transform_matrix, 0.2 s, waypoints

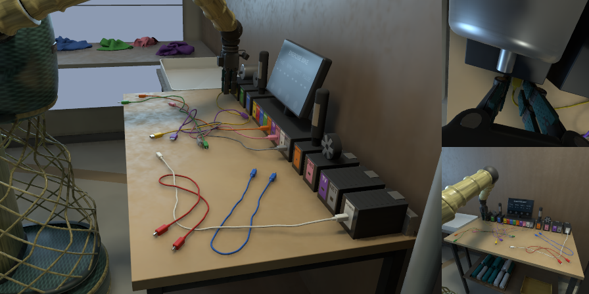R 816 133 48, -1 0 -100, 9 -100 0, 24. Base. Camera 564 -1401 523, 13 89 -43, 99 -13 2
matrix: 0.996 0.093 -0.007 0.816 0.093 -0.996 0.000 0.133 -0.007 -0.001 -1.000 0.048; gripper: 0.024
base: 0.000 0.000 0.000

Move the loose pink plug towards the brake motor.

matrix: 0.996 0.091 -0.002 0.815 0.091 -0.996 -0.002 0.133 -0.002 0.002 -1.000 0.057; gripper: 0.023
